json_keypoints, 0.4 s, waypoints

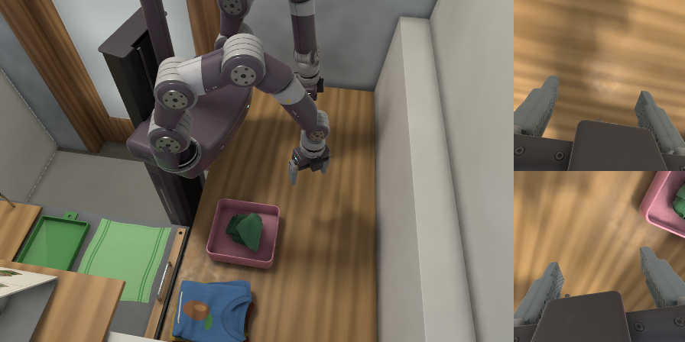R 404 -35 1005, 1 0 -100, -69 -73 -1, 92. L 323 236 1004, 18 3 -98, 24 -97 1, 92. Base. Camera 525 -672 1957, -23 51 -83, 91 40 -1
{"right": {"points": [403.0, -34.8, 1124.8, 442.3, 6.0, 1005.1, 365.5, -75.0, 1004.4]}, "left": {"points": [301.8, 232.1, 1121.7, 336.4, 181.9, 1004.2, 310.1, 290.3, 1003.1]}, "base": [0.0, 0.0, 0.000]}

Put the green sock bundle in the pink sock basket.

{"done": true}
